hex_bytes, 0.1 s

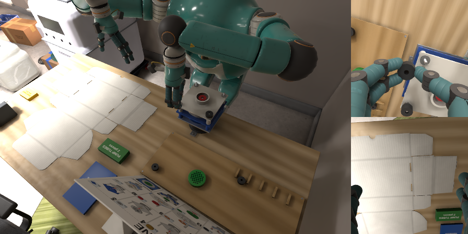R -263 448 709, 0 100 0, 83 0 -56, 126, tips 0 -75 146, 12 74 147, -12 74 147. L -26 491 482, -1 100 -1, 34 1 94, 13, tips 0 14 145, 12 -17 146, -12 -16 146. Base. Camera 1406, -5 77 64, 100 7 0

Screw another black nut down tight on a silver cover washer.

8008008008008008000008008008008008008008008008007A091680080780164CFFF800800800800800800800800800800800800
